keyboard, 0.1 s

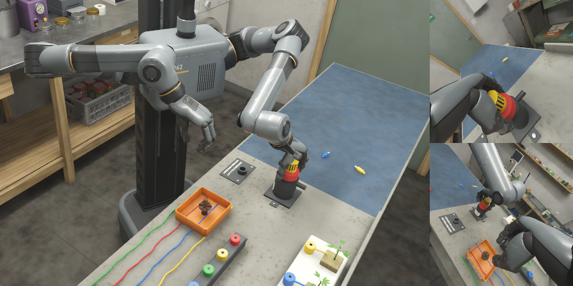R 13 653 867, 0 100 0, 97 0 -25, 26, tips 17 26 124, 25 68 125, 6 68 124, -15 69 121. L 300 786 927, 0 100 0, -75 0 -66, 56, tips 17 -10 124, 27 -83 125, 6 -84 125, -16 -83 121. Base. Camera 887, 6 60 79, 100 -10 0

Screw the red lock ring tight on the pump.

L> e3 x3 thumb 0 -5 0 index 0 3 0 middle 0 2 -1 ring -1 1 0
